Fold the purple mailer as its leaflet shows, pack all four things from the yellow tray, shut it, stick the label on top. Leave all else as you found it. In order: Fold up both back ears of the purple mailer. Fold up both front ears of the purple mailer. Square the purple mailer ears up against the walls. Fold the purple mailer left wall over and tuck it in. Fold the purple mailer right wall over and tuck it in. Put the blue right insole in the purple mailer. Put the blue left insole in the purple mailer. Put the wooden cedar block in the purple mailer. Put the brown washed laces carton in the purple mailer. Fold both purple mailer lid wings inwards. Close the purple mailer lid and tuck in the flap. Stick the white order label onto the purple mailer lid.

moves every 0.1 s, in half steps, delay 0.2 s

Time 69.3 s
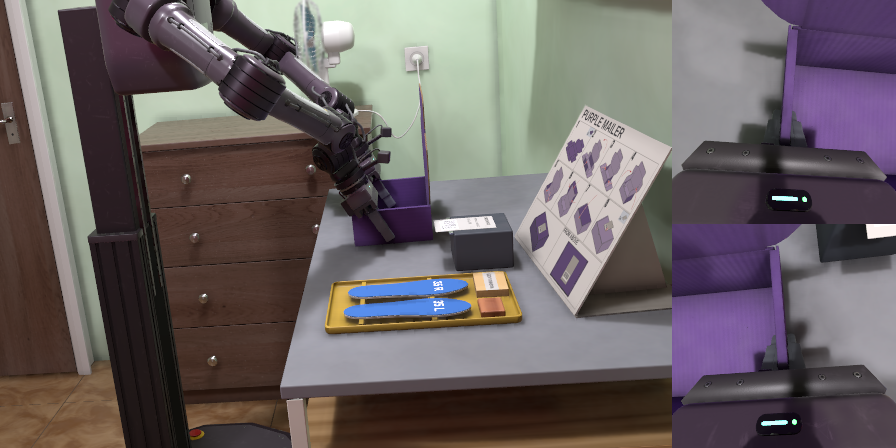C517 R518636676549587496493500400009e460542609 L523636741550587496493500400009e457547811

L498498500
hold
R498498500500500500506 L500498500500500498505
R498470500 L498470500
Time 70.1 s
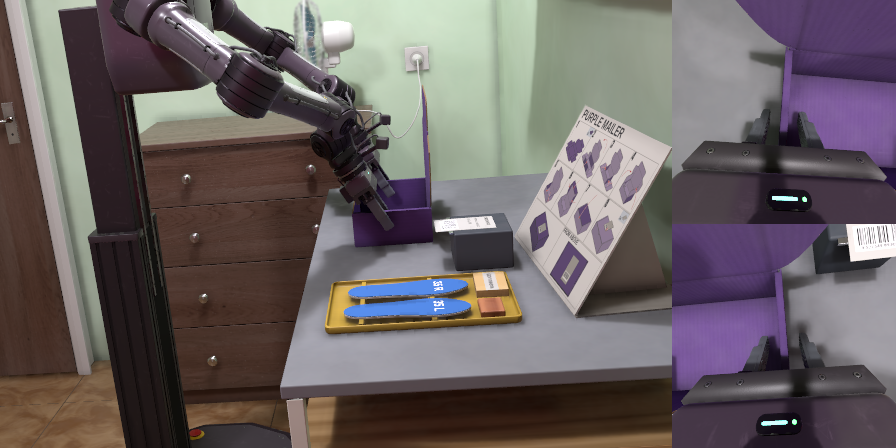C517 R518626676550587497493500400042e460541607 L523626741550587496493500400039e456545813

R492450455499500506505e487476471 L505444507496518498500
R490474429499500510500e474470455 L507462509494526495500
R488492411501498514505 L509472509492532495500
R485500400501498514500 L509476511490534495500
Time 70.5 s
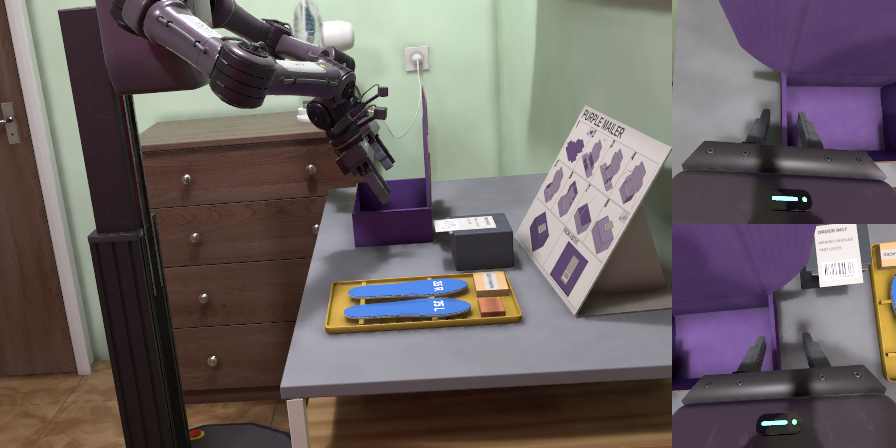C517 R517612669547588497493500400052e458536602 L524611742551585489482498402039e455539818

R485500398501498514504 L509474511491534493500
R483502400501498514500 L507476513493534493500
R485502400501498514505 L507476513493534493500
R485502400501498514500 L509476513491532493500
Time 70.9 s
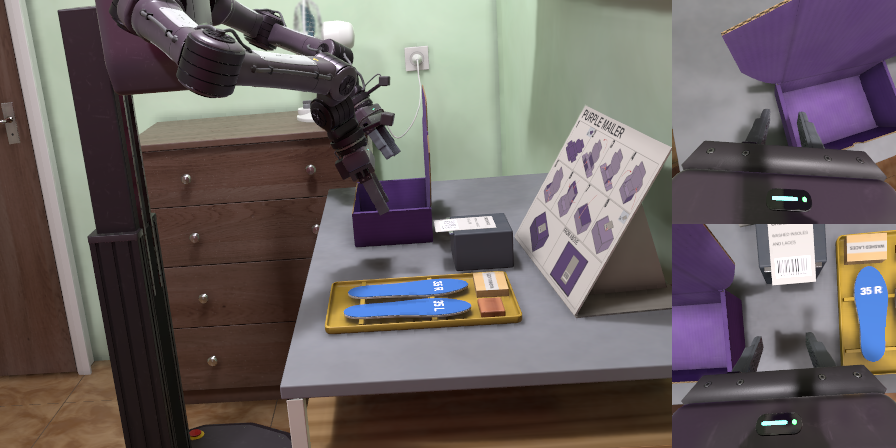C517 R515612647537593498495500400061e447529590 L527606744549582470457493410039e450532825

R485500400501498514505e466470477 L509476515491532493500
R485500400501498514500e472472481 L507476515491534493500
R487500402501498514503e477478486 L505478513493534493497
R490508409499498512500 L507478515492534495500
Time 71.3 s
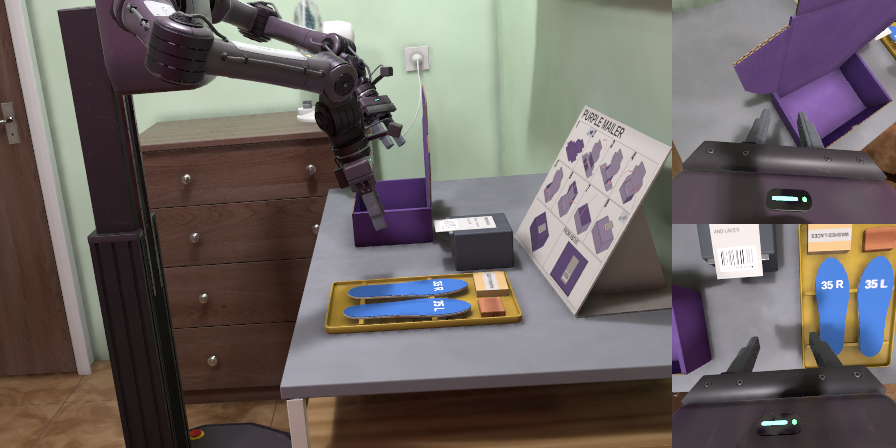C517 R512612624527596499497500400071e437522583 L529601747543577453435491425039e446527829

R500516418499498510500 L507476515490534495500
R516538437499498508500 L505476514491534493500
R536560461 L505476514493532493500
R530550481 L506476517492532495500
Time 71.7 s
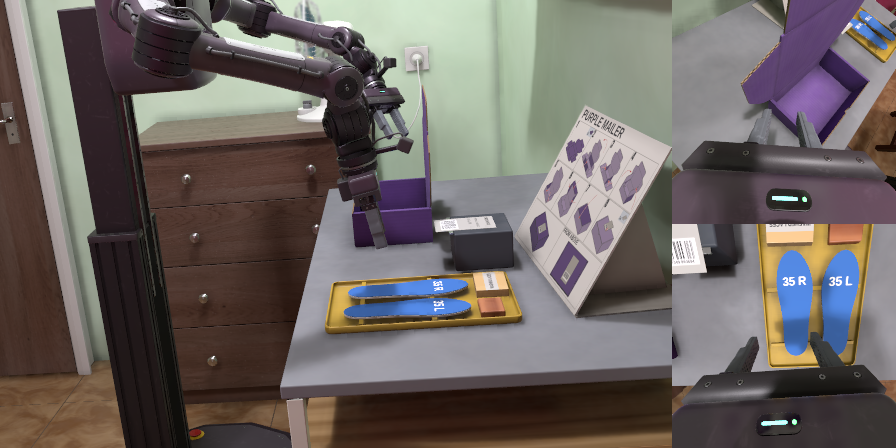C517 R511615605519598499498500400074e433519581 L530596750532572438417490445036e445524830

R513520495 L506476517492534495500
L503476516491534493500
L499476516491534493500e540490482
L501476516493534493500
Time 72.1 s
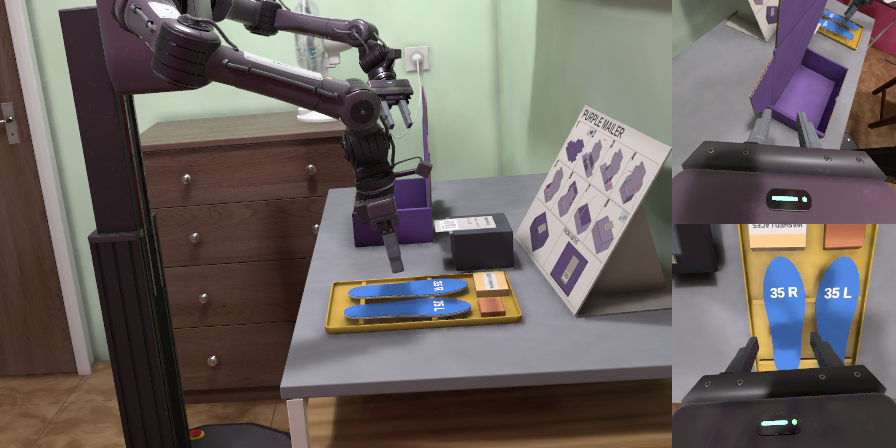C517 R517624601517598500499500400074e439523584 L533591754518566427405491469036e449523829

L505476516493534493500
L509480515492532495500
L519482512494528495500
L540494506496520498500
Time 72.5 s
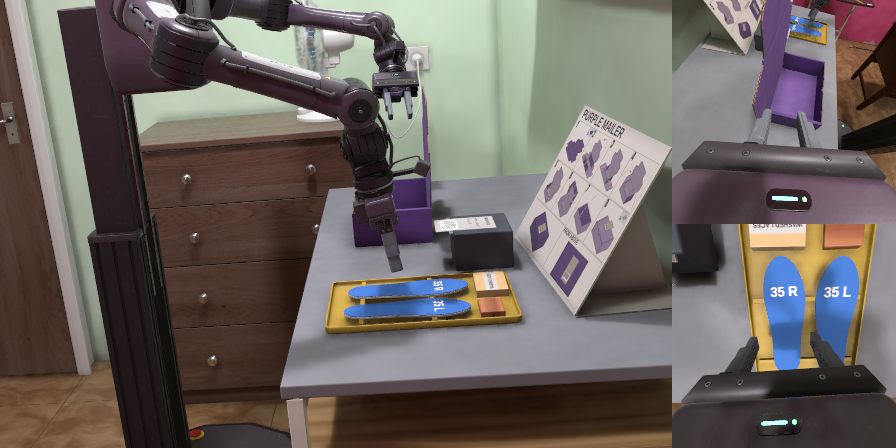C517 R516624601518598499499499400074e439523584 L533586758501561421400495495036e457521824

R496498500 L562506498e595478406
L559506493500502498500e574480414
L528500497e538490453
Le514500483
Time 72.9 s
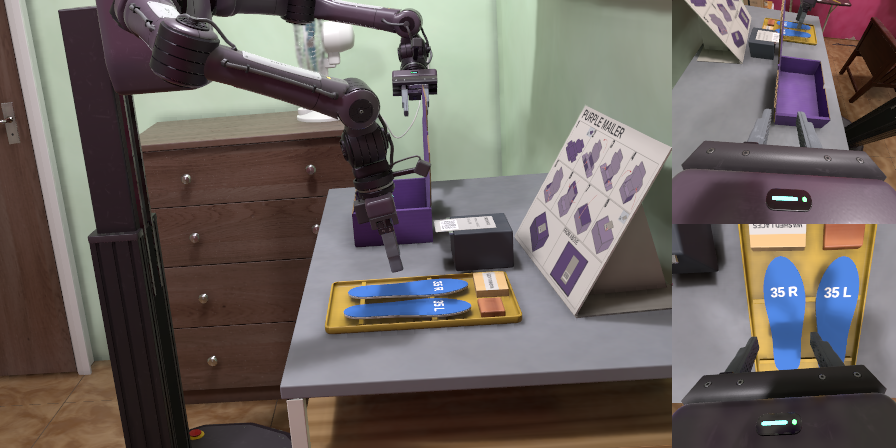C517 R516624601518598499499499400074e438523584 L544585758492558419400497507036e474517810

L492500503
L494500503500500500500
hold
hold
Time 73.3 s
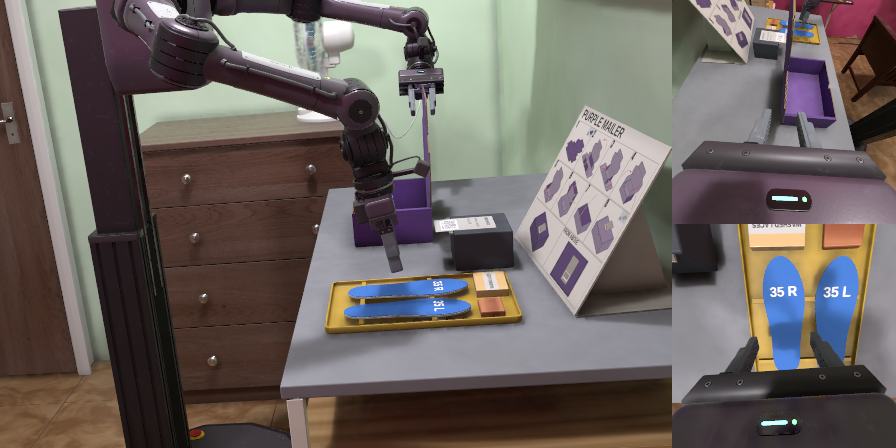C517 R516623601518598499499499400074e438523584 L546585759493559419400498507036e478515805

hold
R498498500
R496496500 L490498499
R494496499 L488498501
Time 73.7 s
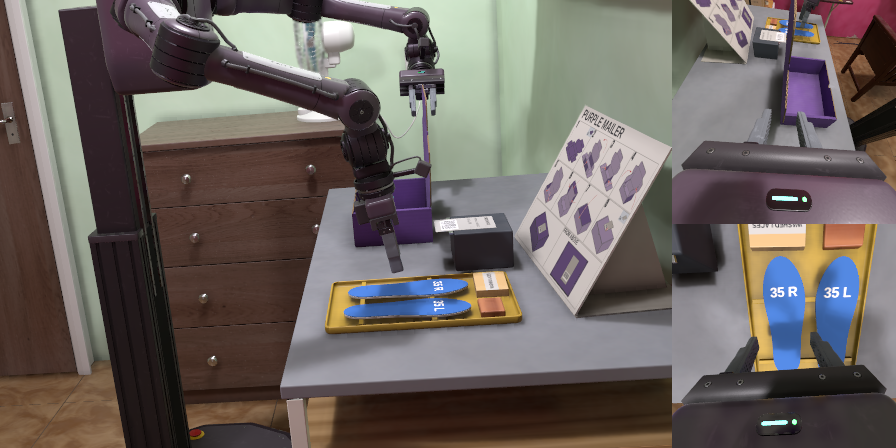C517 R516624601518598499499499400074e438523584 L547586758492559419400497507036e479515805

R496498500
hold
L496498498
hold
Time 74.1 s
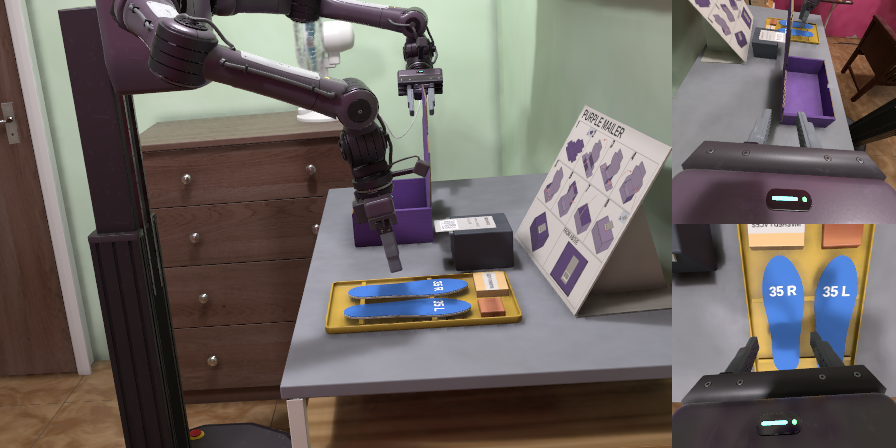C517 R516623601518598499499499400074e438523583 L546585759493559419400497507036e478516806

hold
R498496502e506508501 Le502504498
Re504514498 Le502510502
Re502520498 Le502516500
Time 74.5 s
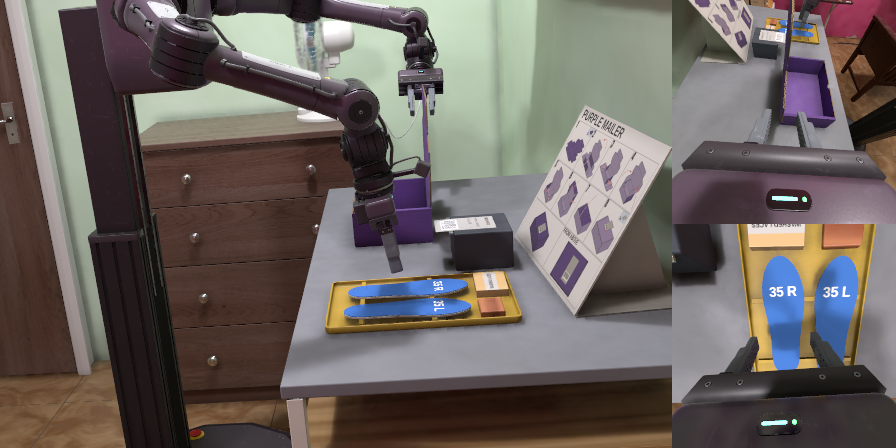C517 R516624601518598499499499400074e438523584 L546585758492559419400497507036e478516806

Re500524498 L496496500e502518500
Re500526498 Le502520500
Re500526498 Le502520498
Re502524498 Le504518496
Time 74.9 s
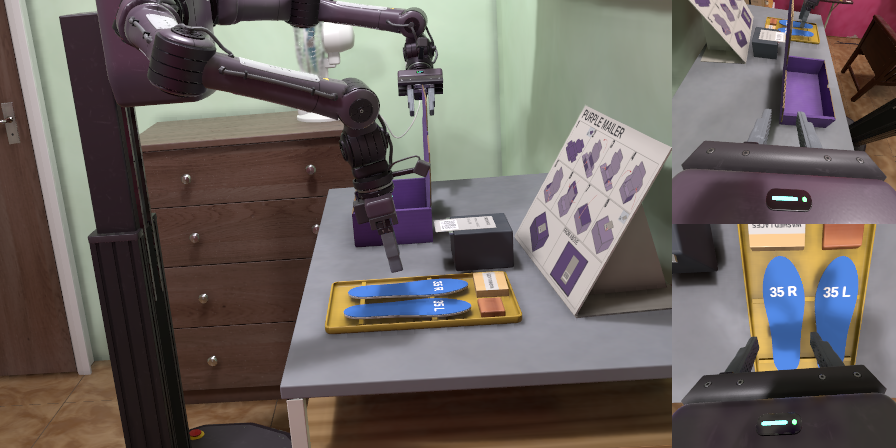C517 R516624601518598499499499400074e437527582 L546585758493559419400497507036e477519808

Re504522500 L496498500e504516496
R496500500 Le505512494
hold
hold
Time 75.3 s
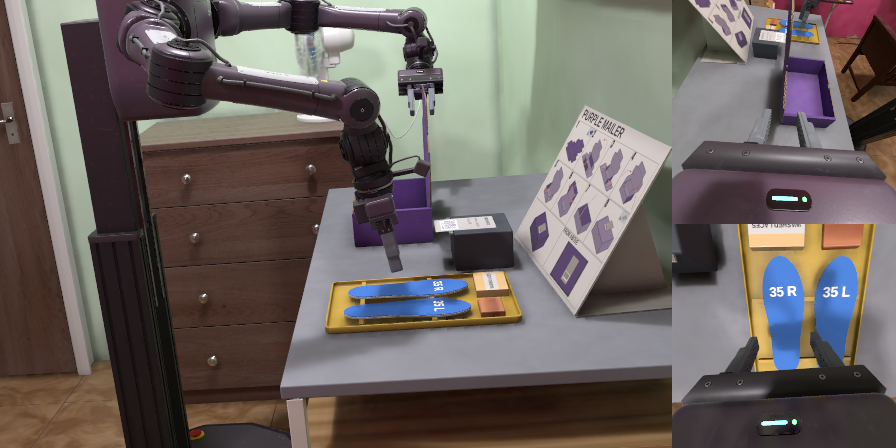C517 R516623601518598499499499400074e436531581 L546585758493559419400497507036e476523810

hold
R498500502
hold
hold
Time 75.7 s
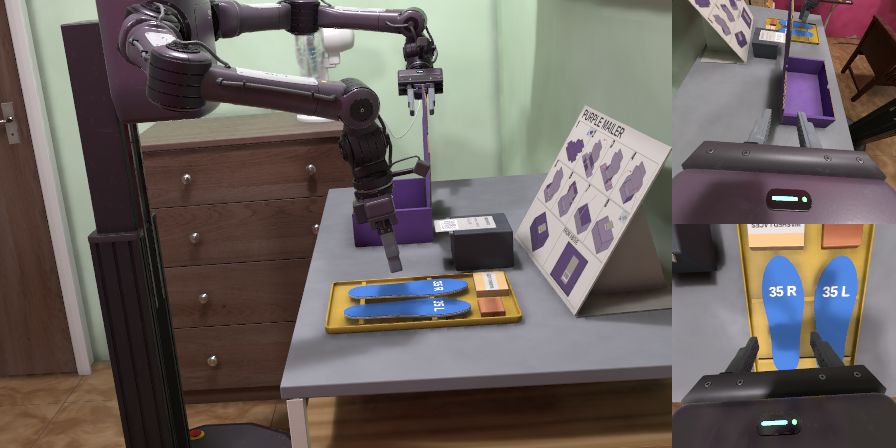C517 R516623601518598499499499400074e435532581 L546585758493559419400497507036e476524810

R498536498502504500500
R498570496502508500500
R498564498
R500538500500502500470
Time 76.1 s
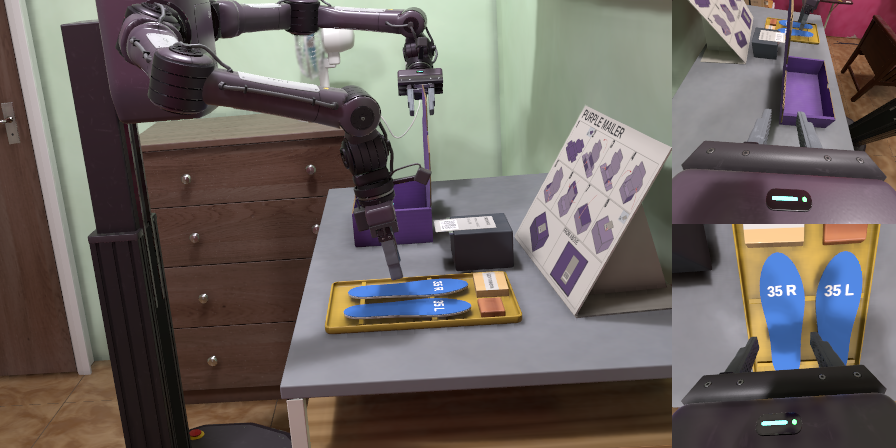C517 R516629600517598500497500400074e436533582 L546585758492559419400497507036e476524810

R500516500
R502502500
hold
hold
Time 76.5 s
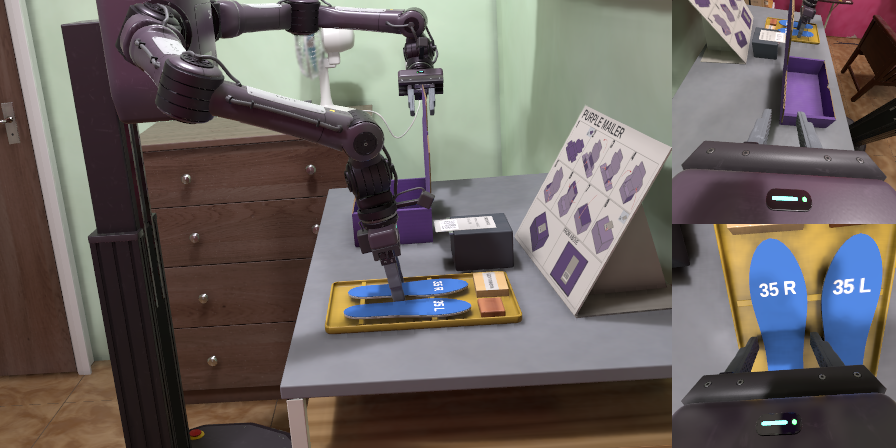C517 R517637600517599500495500400074e438537584 L546585758492559419400497507036e476524810

hold
hold
hold
hold
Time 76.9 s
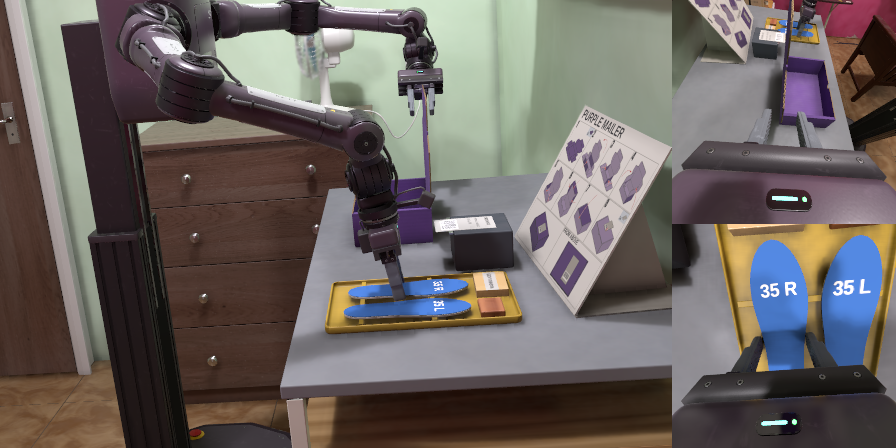C517 R517637600517599500495500400063e439537584 L546585758492559419400497507036e476524810

hold
hold
R498498502
hold
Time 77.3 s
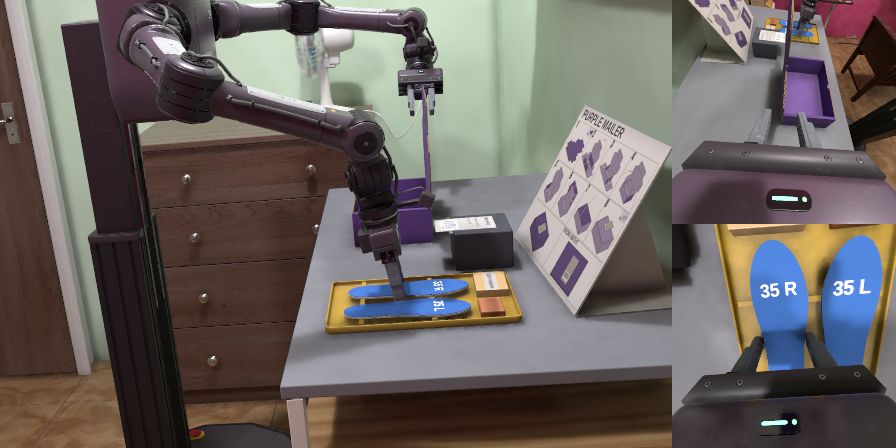C517 R517637600517599500495500400063e439537584 L546585758492559419400497507036e476524810

hold
hold
hold
hold
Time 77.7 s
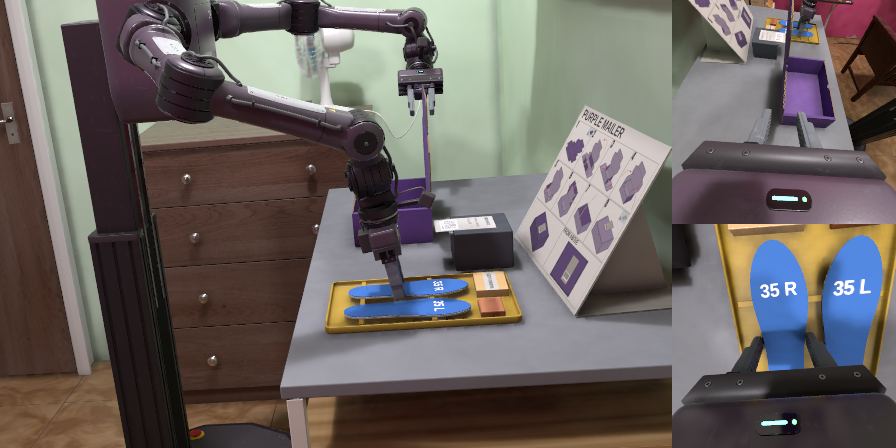C517 R517637600517599500495500400063e439537584 L546585758492559419400497507036e476524810

hold
hold
hold
hold
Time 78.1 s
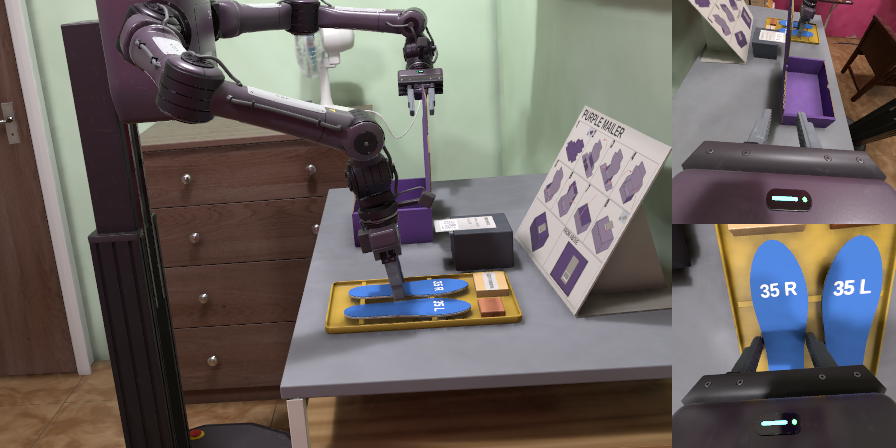C517 R517637600517599500495500400063e439537584 L546585758492559419400497507036e476524810

hold
hold
hold
hold
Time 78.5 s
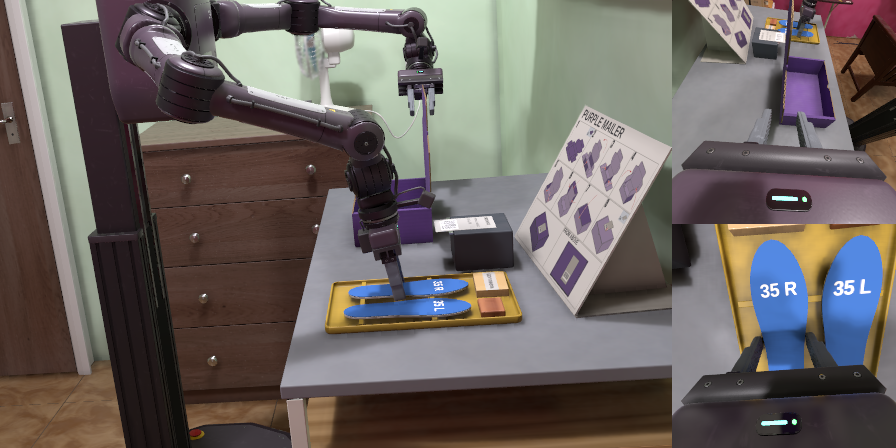C517 R517637600517599500495500400063e439537584 L546585758492559419400497507036e476524810

R496462502
R496428504
R493414511500496500500
R488418521500490500500
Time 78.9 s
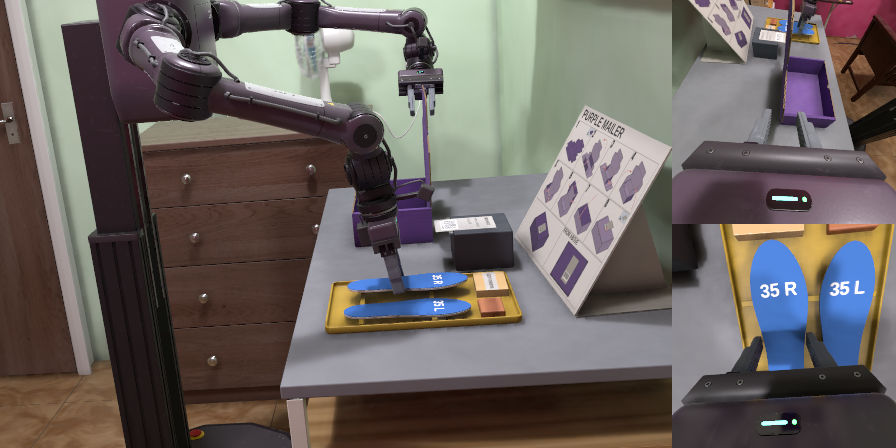C517 R517631600518598500495500400063e438536583 L546585758492559419400497507036e476524810

R487428535500484500500
R487444551500478500500
R488468563500472502500
R489486571500466502500
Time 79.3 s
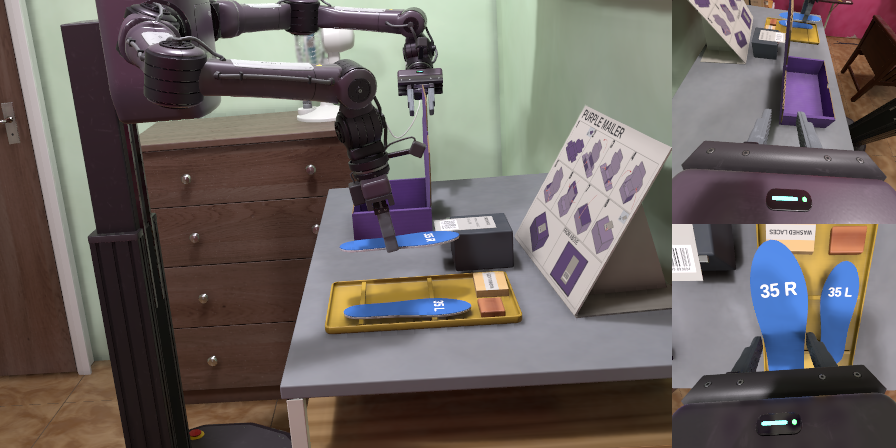C517 R515615606518598501504500400063e434531581 L546585758492559419400497507036e476524810

R489496575500464500500
R491498575500464500500e527504511
R489498575500462500500e531504513
R491496575502462500500e535508517
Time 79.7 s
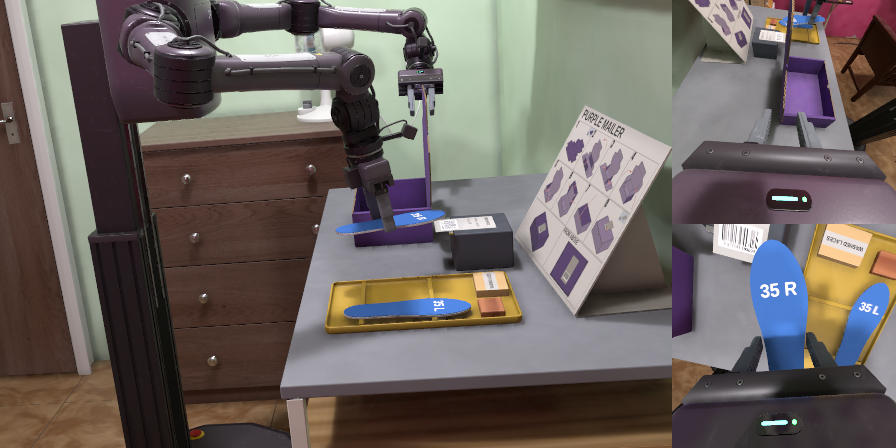C517 R513612622516599505530500405063e437531582 L546585758492559419400497507036e476524810

R489496575502464500500e536510519
R489496575500464500500e542508524
R491496575500464500500e544498524
R493498576500464500500e548496528
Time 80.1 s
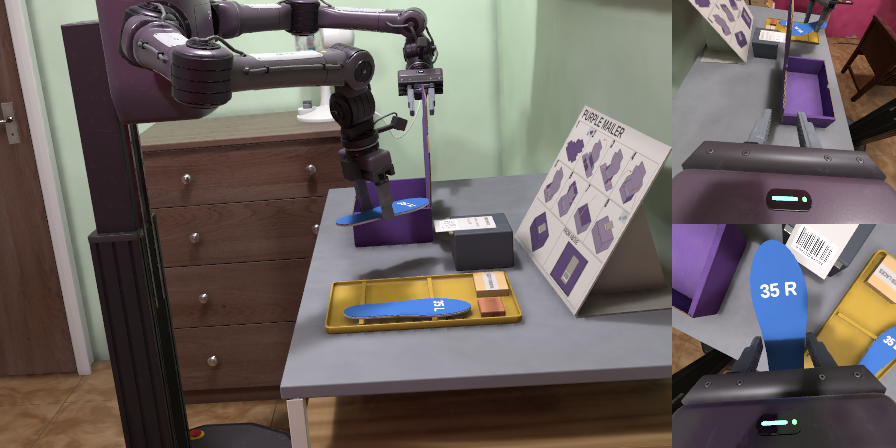C517 R511611639514599510556501417063e444532585 L546585758492559419400497507036e476524810

R495498580500464500500e555490535
R500498584500464500500e560486542
R508498589500464498500
R511500597502464500500e567494562
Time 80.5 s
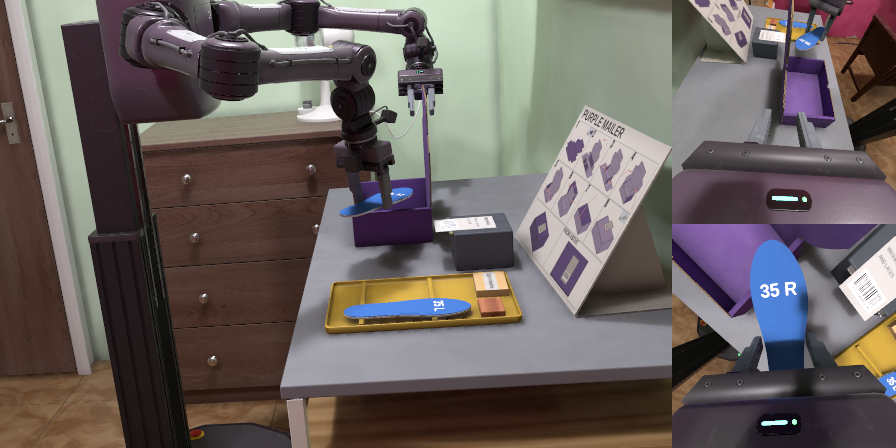C517 R510611657510599513577500436063e454531591 L546585758492559419400497507036e476524810

R515500600502464500500e569488575
R517500598500464498500e565490580
R515502600500464498500
R515500600500464500500
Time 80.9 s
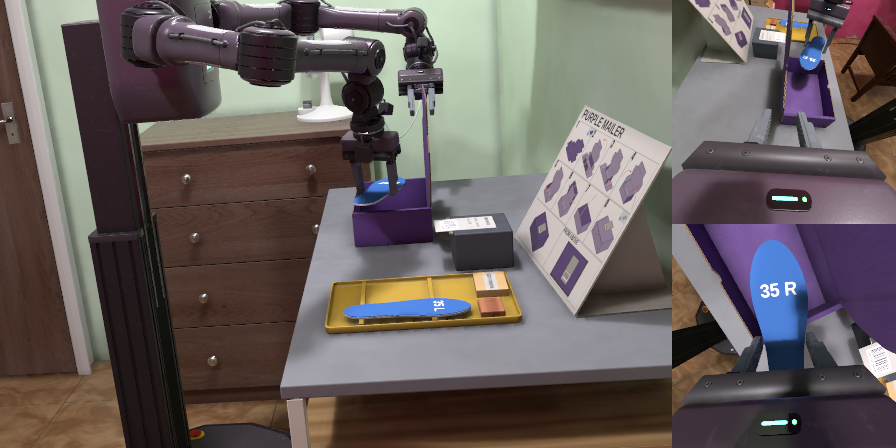C517 R513611678506599516592501461063e468529604 L546585759492559419400497507036e476524810

R517500600500464500500
R516500592502468498500
R507500555502480498500
hold
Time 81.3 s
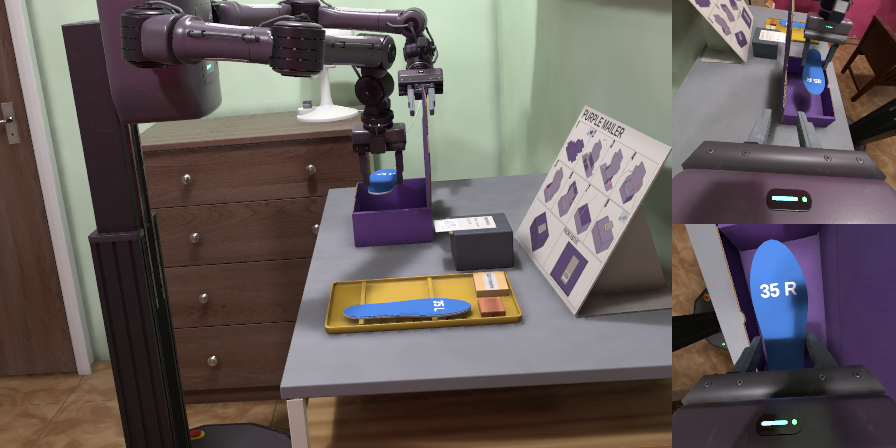C517 R518612701501599517599501488063e480529624 L546585759492559419400497507036e475524810

hold
R497498494
R498498498
hold
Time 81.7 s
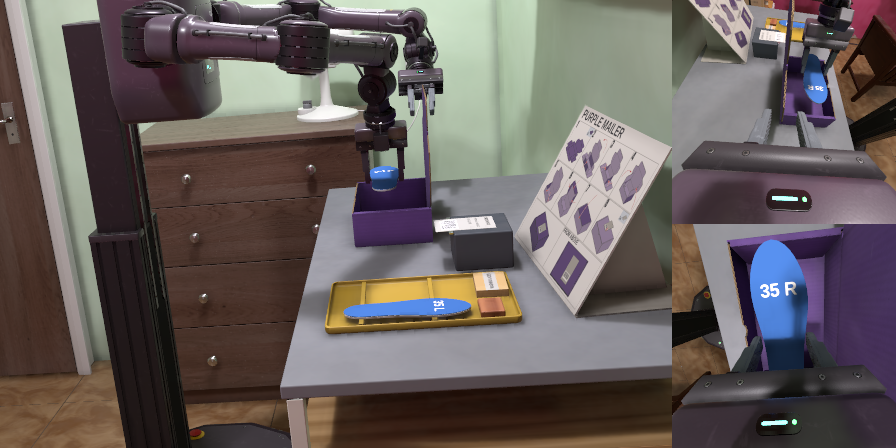C517 R518612705501598518600500493063e482529630 L546585759492559419400497507036e475524810

hold
R498498498
R498498496
hold
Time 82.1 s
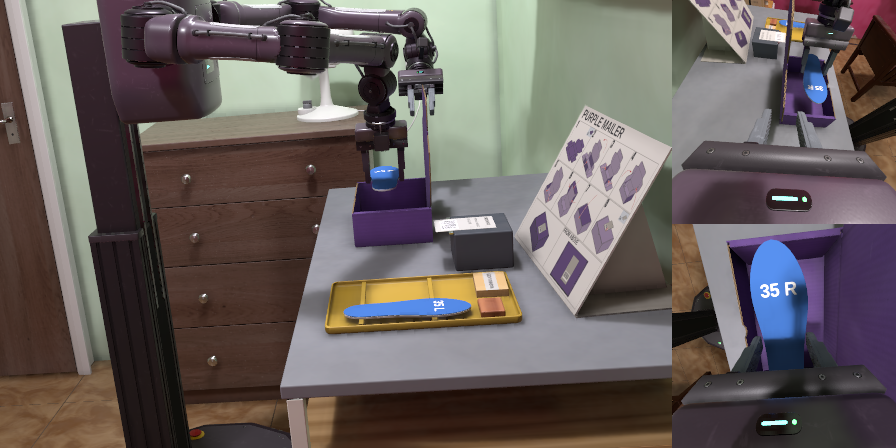C517 R518612706501598518600500493063e482529630 L546586759492559419400497507036e475524810

hold
hold
R497526506
R499552512
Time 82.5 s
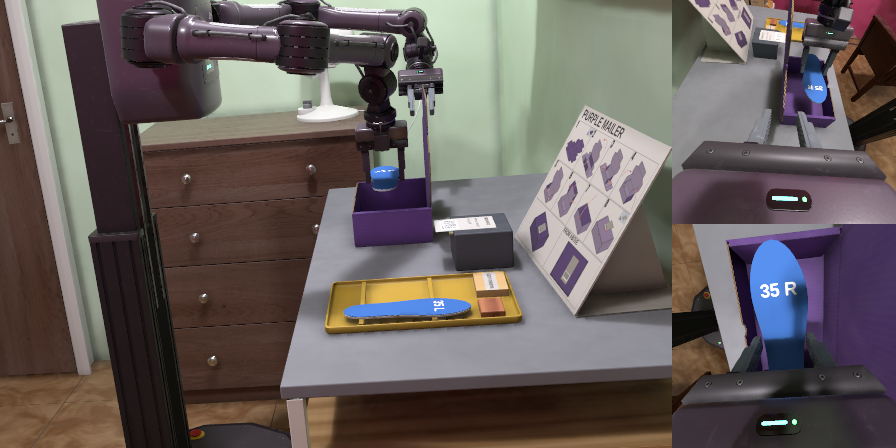C517 R519612705501598518600500493063e482529630 L546585759492559419400497507036e475524810

R497566508
R498568500e500528520
R496570498
R498566498
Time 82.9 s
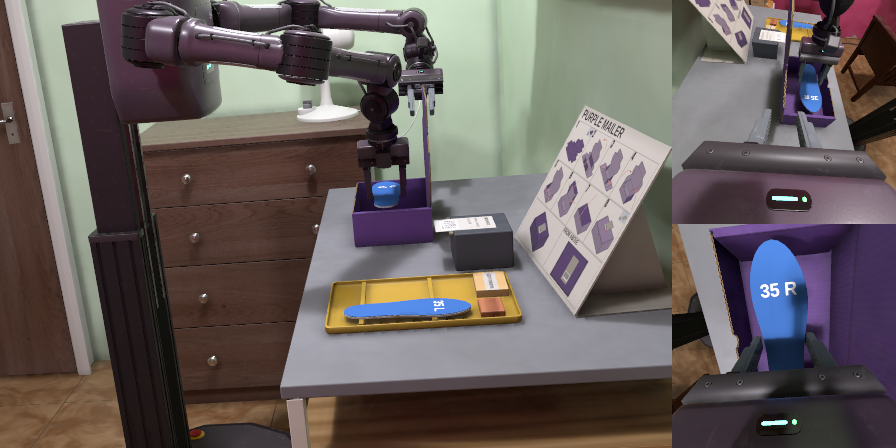C517 R519624707501598517600501493063e482534634 L546586759492559419400497507036e475524810

R498548498
R498528498500500500511
R496512498
R496504498
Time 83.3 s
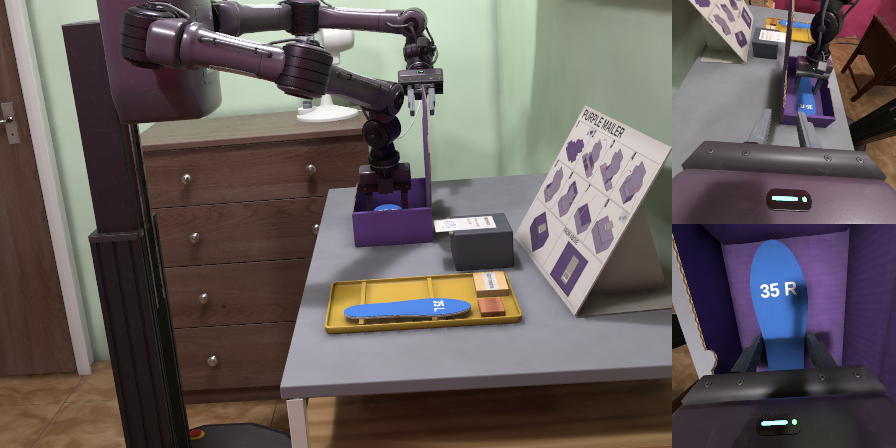C517 R519637707501598518600501493063e481540637 L546585759492559419400497507036e475524810

hold
R498500498
hold
hold
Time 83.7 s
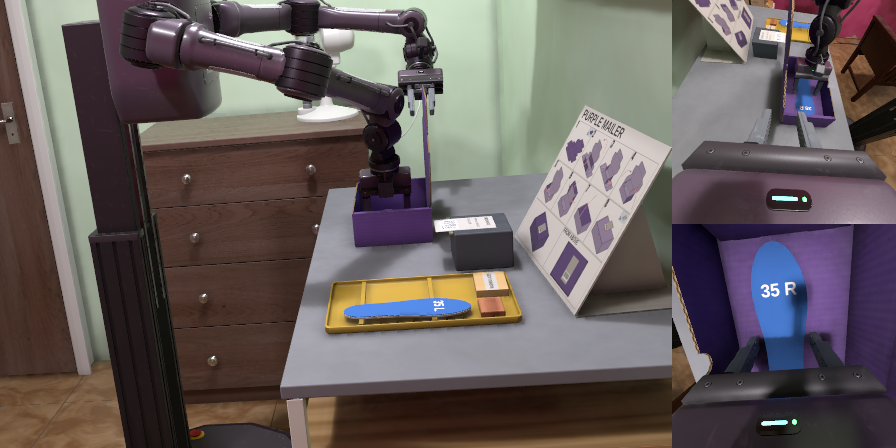C517 R519638707501598518600501493074e481541637 L546585759492559419400497507036e475524810

hold
hold
hold
R496498498
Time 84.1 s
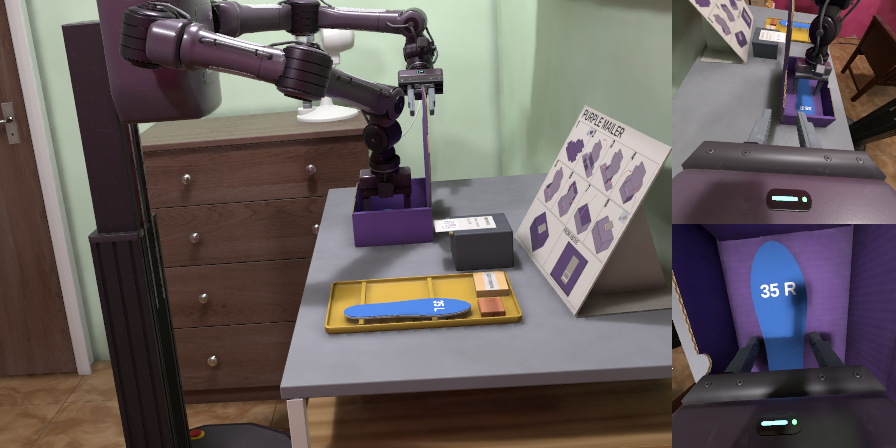C517 R519638707500598518600501493074e481541637 L546585759492559419400497507036e475524810

R496498496
R496498496
hold
hold
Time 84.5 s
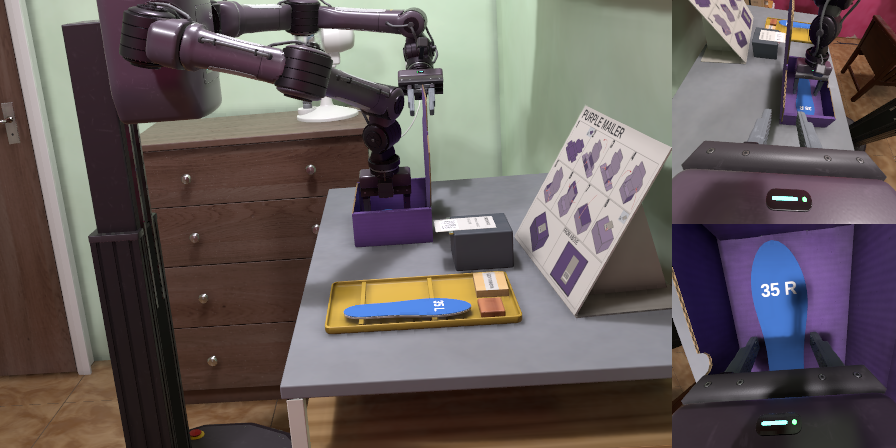C517 R519638707501598518600501493074e481541637 L546585759492559419400497507036e475524810

R496452498
R496408498
R498394496
R497404490500504500500e505450484
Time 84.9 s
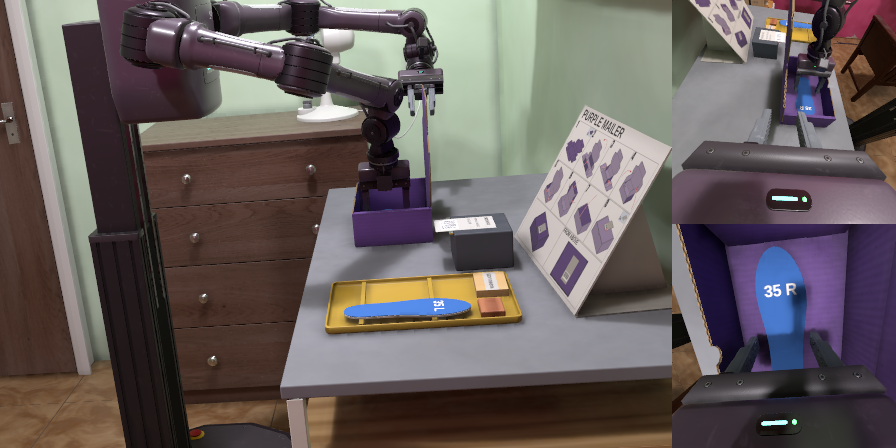C517 R519631707501598518600500493074e481539636 L546586759492559419400497507036e475524810

R495434469500516500500
R491468445500526500500
R490488431500532500500
R489496425500534502500
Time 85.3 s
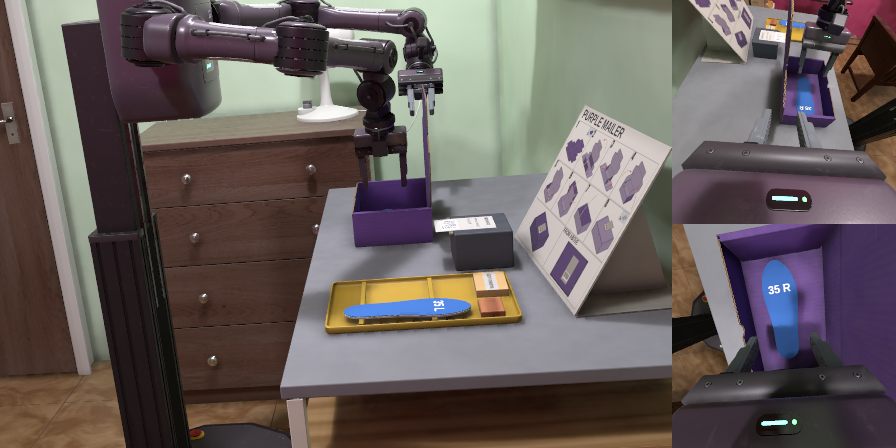C517 R518614703503598517599500485074e481530629 L546585759492559419400497507036e476524810

R489498423500536500500
R489498425500536500500
R489498427500536500500
R489498425500536500500
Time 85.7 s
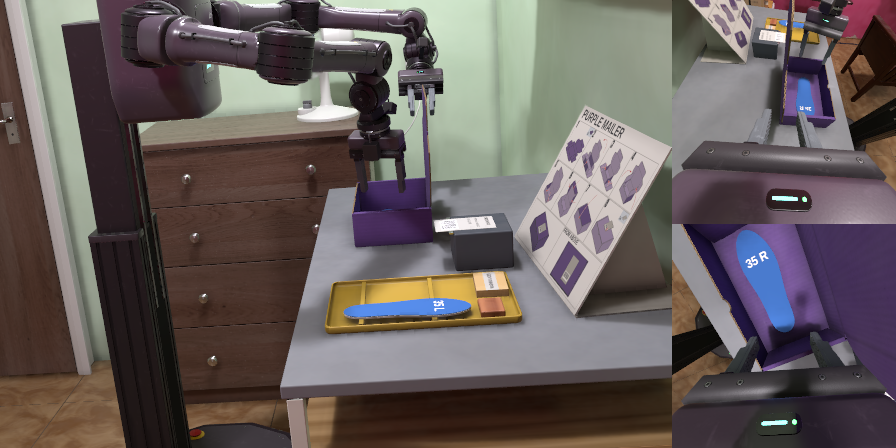C517 R516613686507598516591500459074e475530614 L546585758492559419400497507036e476524810

R489498423500534500500e464492453
R489500423500534500500
R491498423500536500500
R489498421500536502500
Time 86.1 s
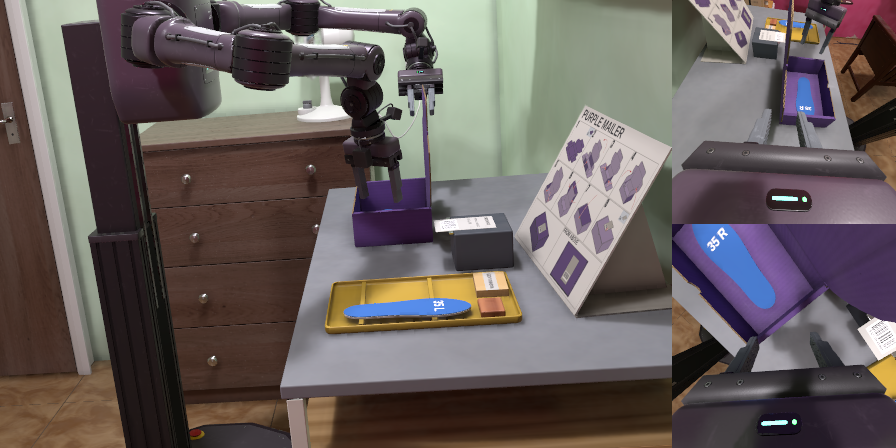C517 R514613669511598513577500436074e466530602 L546586759492559419400497507036e476524810

R492500413500534500500
R493502407500534500500
R493502401500532500500
R495502397500532500500
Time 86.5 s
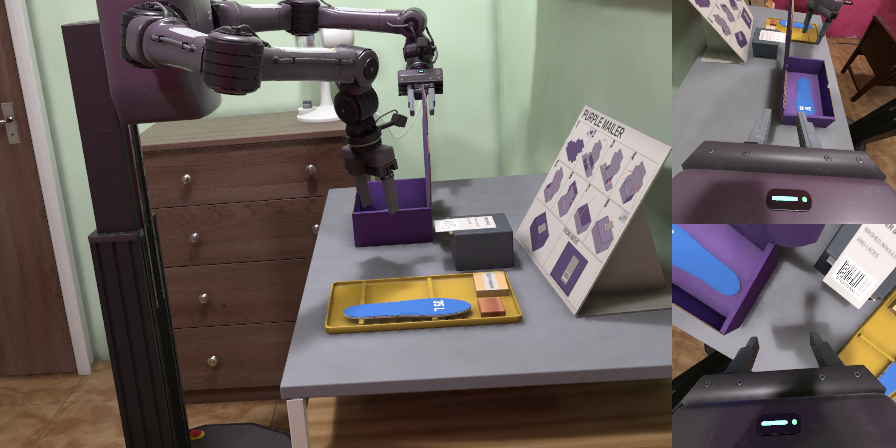C517 R513613651514598510556500417074e455529592 L546585759492559419400497507036e476524810

R496502395500532500500
R496504393500532500500e456490478
R496502393500532500500e461488482
R496502393498532500500e469490487
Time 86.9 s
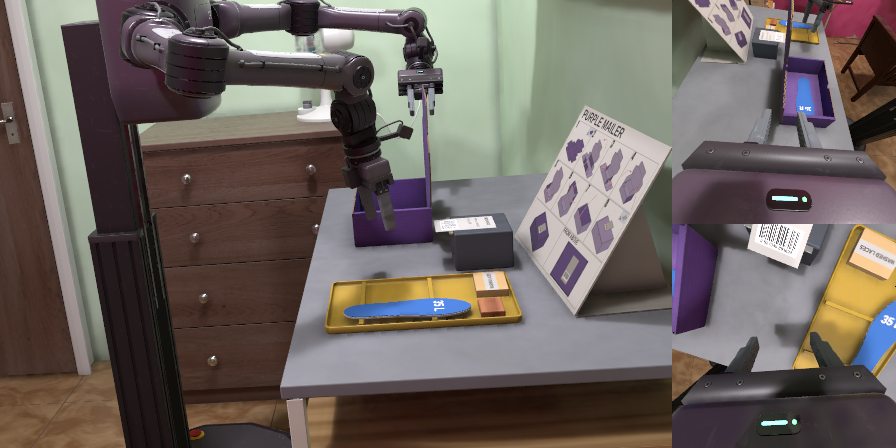C517 R512614628516598507534501406074e443528584 L546585758492559419400497507036e476524810

R496504395498532500500
R498502395500530500500
R495506397500530500500
R497512401500528500500
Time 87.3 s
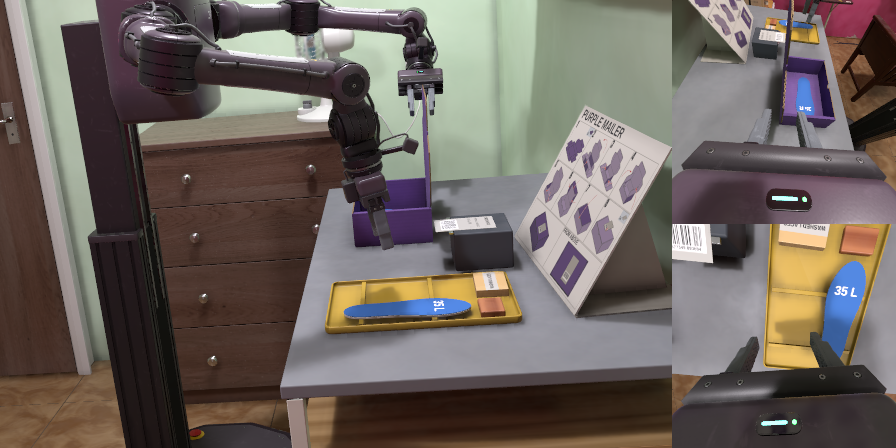C517 R512615604517599502509500400074e433526580 L546585758492559419400497507036e476524810

R504532410500518500500
R511550427498508500500
R508536459
hold
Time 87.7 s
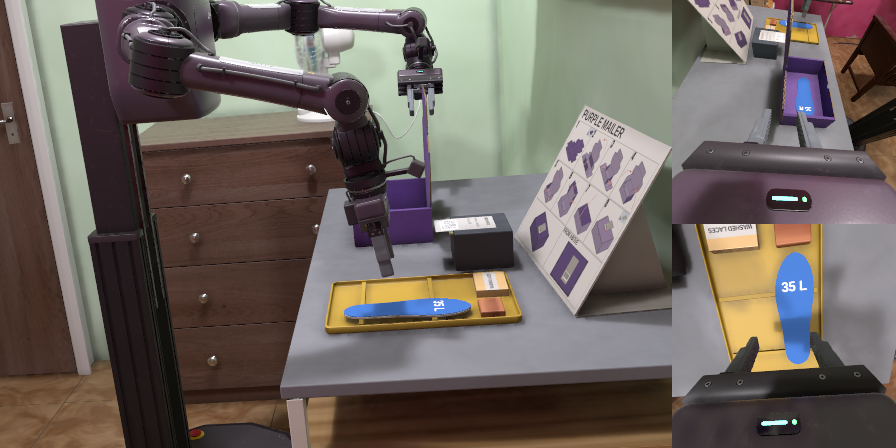C517 R512621582517599500492501400074e430526579 L546585758493559419400497507036e476524810

hold
R496496504
R498498502500500498500
hold
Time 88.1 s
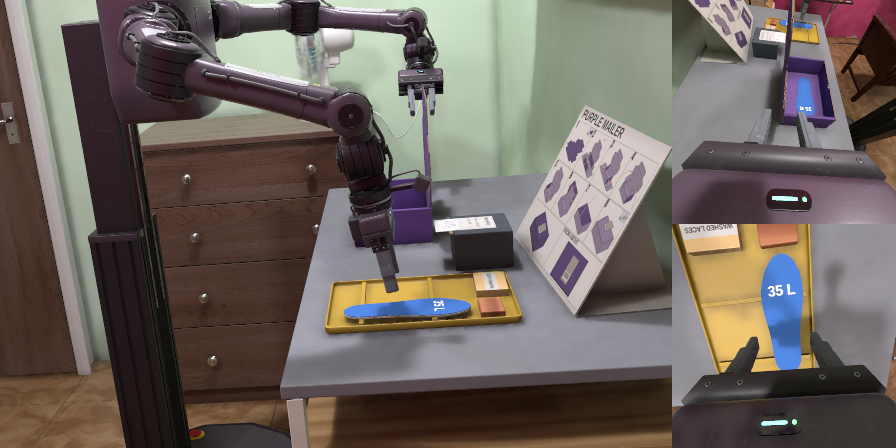C517 R513624579517599499492500400074e432528579 L546585758492559419400497507036e476524810

R500518500500500500497
R502552500
R500564500500498498500
R498548502
